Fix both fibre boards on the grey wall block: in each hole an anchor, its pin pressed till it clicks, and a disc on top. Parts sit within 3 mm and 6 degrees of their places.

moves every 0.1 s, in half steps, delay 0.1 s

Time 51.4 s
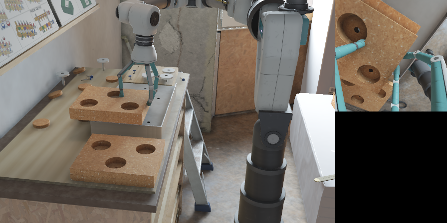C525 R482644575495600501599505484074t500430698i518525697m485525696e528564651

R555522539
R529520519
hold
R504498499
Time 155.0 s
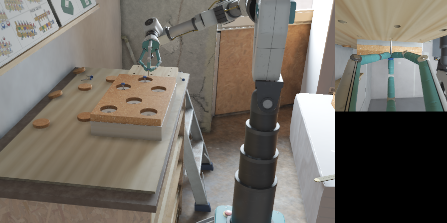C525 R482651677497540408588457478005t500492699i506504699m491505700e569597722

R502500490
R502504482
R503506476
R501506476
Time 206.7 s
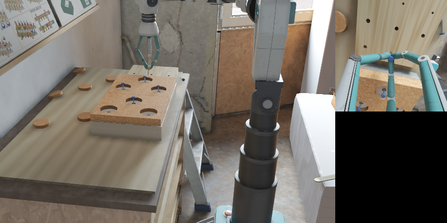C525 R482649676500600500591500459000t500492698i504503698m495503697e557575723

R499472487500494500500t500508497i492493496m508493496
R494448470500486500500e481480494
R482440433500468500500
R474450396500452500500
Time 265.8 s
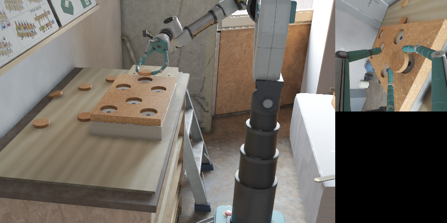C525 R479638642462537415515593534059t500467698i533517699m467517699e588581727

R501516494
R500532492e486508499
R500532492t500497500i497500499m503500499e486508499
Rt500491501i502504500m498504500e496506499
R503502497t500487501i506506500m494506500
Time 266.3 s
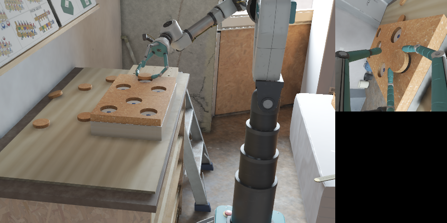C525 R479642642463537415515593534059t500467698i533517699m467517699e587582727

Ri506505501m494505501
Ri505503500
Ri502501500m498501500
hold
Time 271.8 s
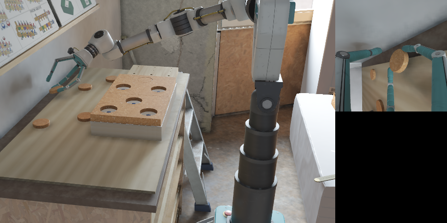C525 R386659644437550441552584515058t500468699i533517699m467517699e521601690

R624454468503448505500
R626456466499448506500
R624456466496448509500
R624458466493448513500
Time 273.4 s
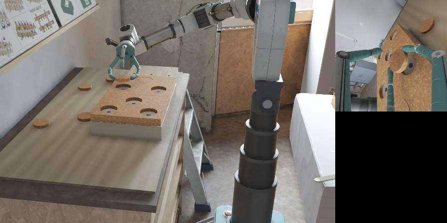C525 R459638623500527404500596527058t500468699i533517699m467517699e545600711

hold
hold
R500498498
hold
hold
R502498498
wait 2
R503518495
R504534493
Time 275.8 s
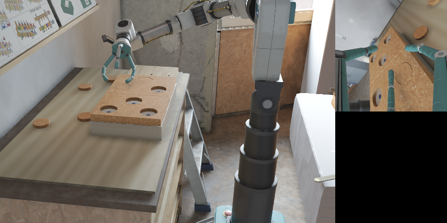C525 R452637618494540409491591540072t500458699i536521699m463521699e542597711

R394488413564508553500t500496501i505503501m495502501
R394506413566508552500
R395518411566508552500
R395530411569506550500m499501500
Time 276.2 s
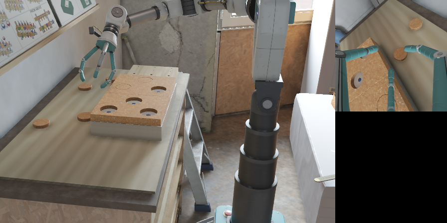C525 R431638604474567431469562572073t500457699i537522699m463521699e527584704

R397538410571504548500t500499500e392398376
R397542412572504547500e394398348
R397544412572504547500
R394546413572504545500
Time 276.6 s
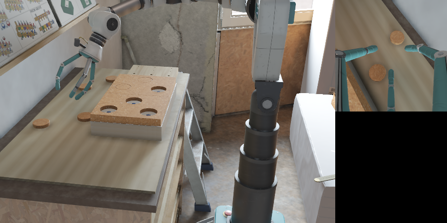C525 R411647591452579463459517590074t500457699i538522699m463522699e508568683

R398548416571504542500
R415548432558504533500
R439546454540504523500
R468532479522504513500
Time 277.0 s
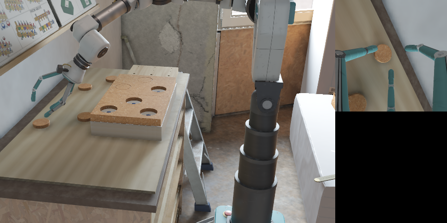C525 R392655579433574494461473588074t500456699i538522699m463522699e495561647

R489518495
hold
hold
hold
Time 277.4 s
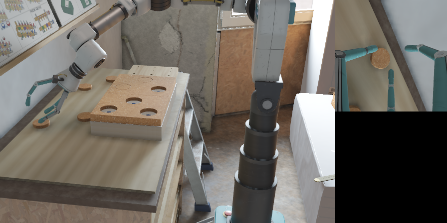C525 R388658578430572499464466587074t500456699i538522699m463522699e494564637

hold
hold
R498512498
R493524496
R491534494
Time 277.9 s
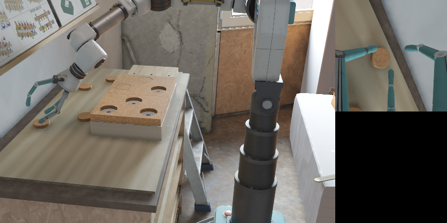C525 R388658578431572499464466587074t500456699i538522699m463522699e494565637

R491530494
R495520495
hold
hold
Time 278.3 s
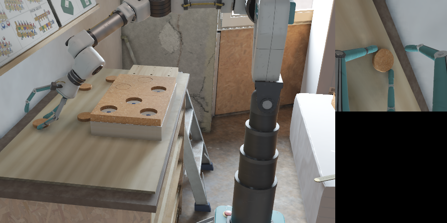C525 R387664578431572500464466587074t500456699i538522699m463522699e493570634

Rt500503500i498499500m502499500
Rt500505500i493496500m504498500
Rt500505500i496497500
Rt500505500i496498500m504498500
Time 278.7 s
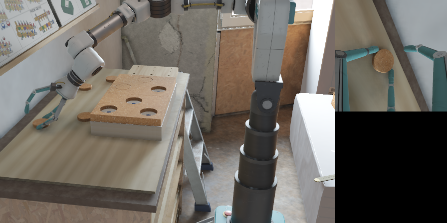C525 R386664578431572499464466587067t500460700i534520699m465520699e493570634

Rt500501500i499500500m501499500
Rt500504499i494496499m506495499
Rt500505499i493496499m507494499
Rt500506499i494496499m508494499
Rt500507499i496498500
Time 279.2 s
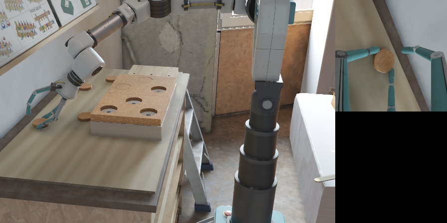C525 R386664578431572499464466587061t500462699i529517699m467520699e493570634

Rm506493499
hold
Rm505492499
R504494499
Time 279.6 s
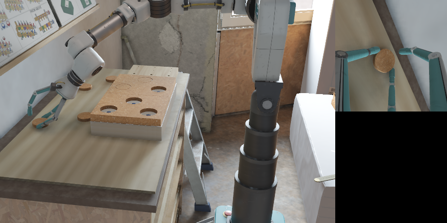C525 R386664578431572499464466587056t500463699i524514698m468521700e493570634

R515470499500502500500
R532444503500506498500
R568430507500512498500
R606432511501518496500
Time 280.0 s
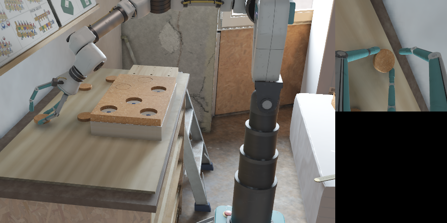C525 R389659578431572501466466587056t500463699i524514698m468521700e493566636

R630440514501522496500
R640442517501526496500e515414524
R641444519500528498500m505491499e517420516
R642444517500528498500e518426510
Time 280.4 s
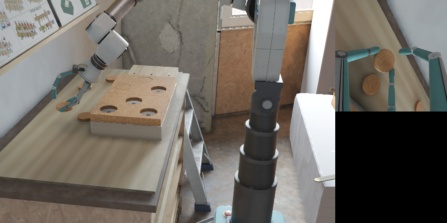C525 R408649581432573508475467591056t500463699i524514698m468521700e495551642

R639444518502526498500e519434508
R639448518502526498500e518440500
R644456517502528498500
R646466516502528500500
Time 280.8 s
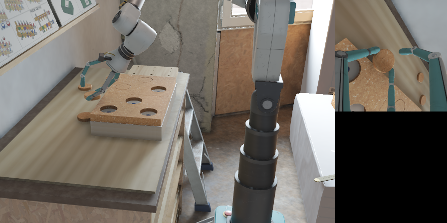C525 R436639586435573520491467594057t500463699i524514698m467520700e499538644

R648478516502528500500
R644492517504528501500
R616510513504522501500
R582524508502516500500
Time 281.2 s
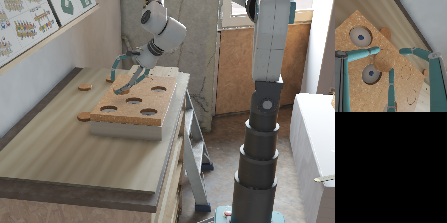C525 R462636590438573531507466594057t500463699i524514698m467520700e501532641

R544524504
hold
R506502499502502500500
hold
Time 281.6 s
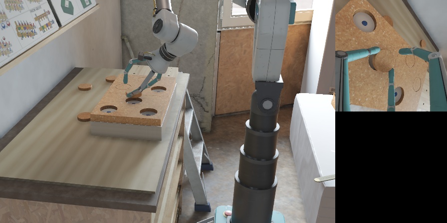C525 R469639591440572534512466593057t500463699i524514698m467520700e500534636

hold
R497518495e495510493
R495534495t500504500m505494499e492520488
R497532495t500501500m502498500
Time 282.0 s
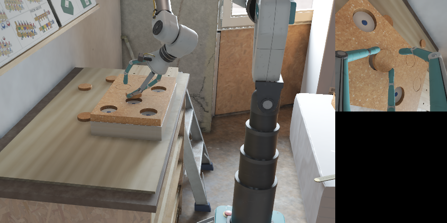C525 R469641591440572535512465593057t500463699i524514698m467520700e499534635

R499516496t500499500m499500500
Rt500499500i501501500m499501500
R502498498t500498500i502501500m498501500
Rt500498500i503502500m498501500
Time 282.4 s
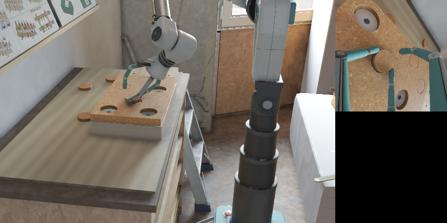C525 R469644590440572535512465593059t500461699i524515698m466521700e499537634

Rt500495500i507504500m495502500
Rt500493500i513507501m494503500
Rt500495500i512507501m496501500
hold
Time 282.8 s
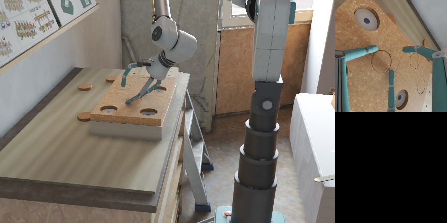C525 R469644590440572535512465593075t500455699i535520699m460524700e499537634

hold
hold
R492476510493506503500m500499499
R479458528485512505500t500503500i498499500m502498499
R453452563469524510500t500507499i492495499m508495499
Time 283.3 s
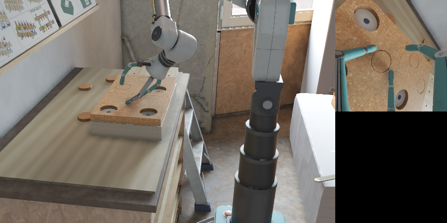C525 R469644591440572535512465593079t500454699i539523699m460524700e499536635

R433462592454536512500t500516498i480488497m520489497
R418470613446544515500t500499500i501500500m500500501
R414476618443548516500t500494501m493504501e553516678
R413482618444548514500e562526665
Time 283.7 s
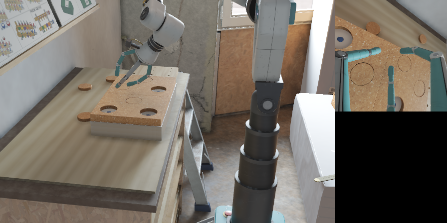C525 R460637602441575529529486595051t500466698i526515698m473515698e504534659

R413490616444550512500e565540650
R413504616444550510500e565554633
R413518614444550510500e562564616
R416532612445548508500e557570596
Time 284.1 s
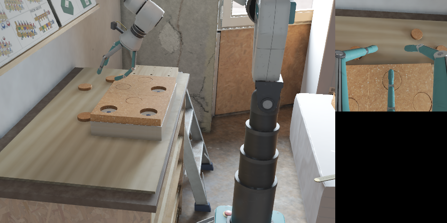C525 R442635625442579519559524577074t500457699i537521699m462522699e515540686

R418544611447548507500e550570579
R421552609450548505500
R421558607450548503500
R421560606451546501500
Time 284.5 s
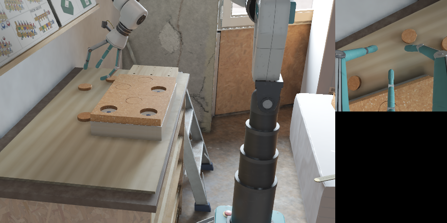C525 R428643645443582510576548544074t500457699i538521699m462522699e524551700

R425560600452544502500
R438558578463536502500
R454554551475524503500
R476536523487512501500
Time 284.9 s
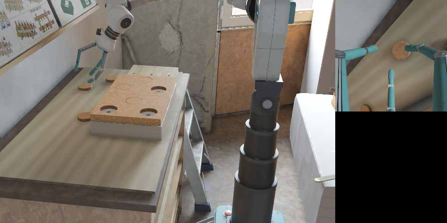C525 R416653661445583502583555511074t500457699i538521699m462522699e527564705

hold
R498500498
hold
hold
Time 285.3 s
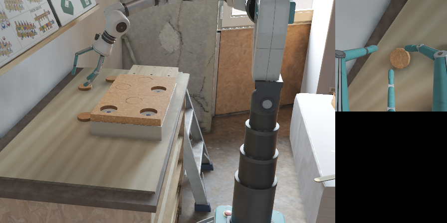C525 R411659666444583499583556500074t500457699i538521699m462522699e526568705

R499508496
R497520495e492508492
R495530495
R495530497
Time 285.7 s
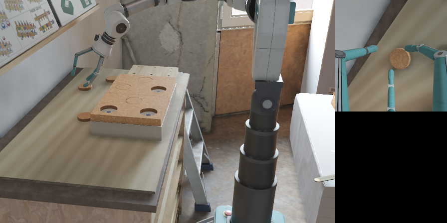C525 R411660666444583499583556500074t500457699i538521699m462522699e526569704

R498520498
R500508498
hold
Rt500503500i498499500m502499500
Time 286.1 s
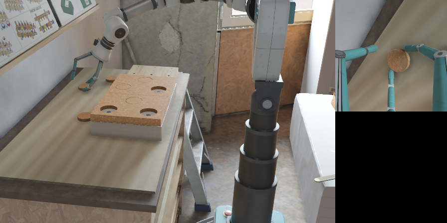C525 R409665666444583500583556500074t500457699i538521699m462522699e524570703

Rt500505500i496498500m504498500
Rt500505500m504498500
Rt500505500i496498500m504498500
Rt500505500i496498500m504498500
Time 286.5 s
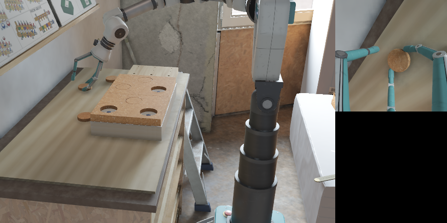C525 R409665666444583500583556500066t500462699i535520699m465520699e524570703

Rt500501500i499499500m502499500
Rt500503499i493497499m507496499
Rt500503499i493497499
Rt500505500i491496499m509496499
Rt500503500
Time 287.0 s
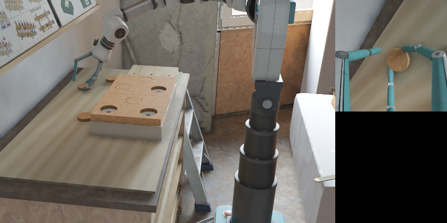C525 R409665666444583499583556500060t500467699i533518699m467517699e524570703

hold
Rt500497501i496500500m504501500
Ri495501500
Ri494501500m505501500
Rt500499500i493500500m506500500
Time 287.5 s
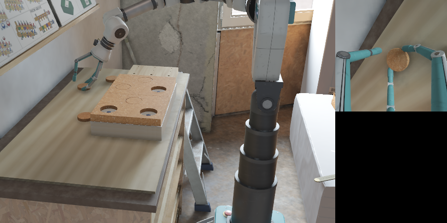C525 R409665666444583499583556500060t500467700i534517700m467517700e524570703

Ri493499499m507500499
Ri492499499m508499499
Ri492498499m509499499
R503492497i491498499m510498498
R508470493500496498500i490498499
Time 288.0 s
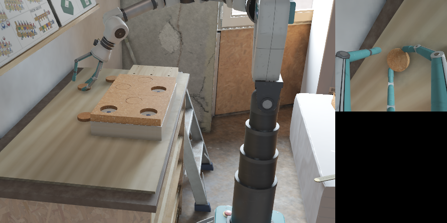C525 R409665666444583499583556500060t500466700i533518700m467518700e524570703

R519444488503490497500m511498498
R547428473506476493500i489498498m511498498
R575424457507462487500i488497498m512498498
R596426445508452483500i487497498
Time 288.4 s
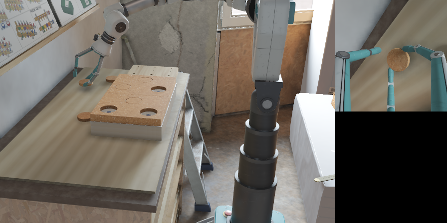C525 R411660665445584498584555503060t500466700i533518700m467518700e527567705

R601428440508446483500m513498498
R604430439505444485500i486497497e546474533
R604432439503442486500i485497497m514498497
R604436439501440488500m515497497
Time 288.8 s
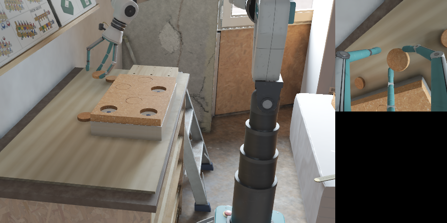C525 R430646653456589486582546534060t500466700i533518700m467518700e535561711

R608446438498440489500i484497497
R610456436498438491500m516497497
R613466435495436495500i483496497m517497497
R613480433493434496500i483496496e534514522
